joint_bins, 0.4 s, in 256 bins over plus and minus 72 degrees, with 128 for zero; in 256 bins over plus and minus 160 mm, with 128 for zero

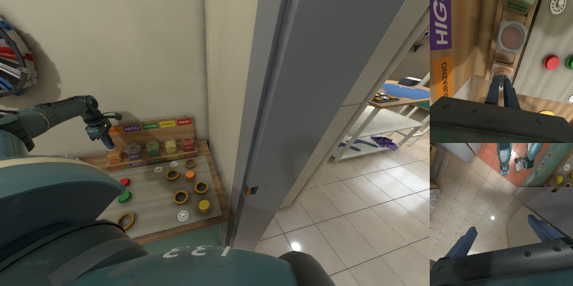R joints -21 134 55 105 137 -99 48, 348 -229 1291, 0 0 -100, 0 100 0, 110. L joints 65 85 -79 51 97 -78 97, 320 721 942, -1 0 -100, -74 -67 1, 11. Torso joints 454. Base. Head 29 40. Camera 104 41 1391, 67 36 -64, 48 -88 0

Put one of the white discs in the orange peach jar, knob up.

128 128 128 128 128 128 128 255 127 127 128 127 129 128 127 1 128 128 128 128 128 128
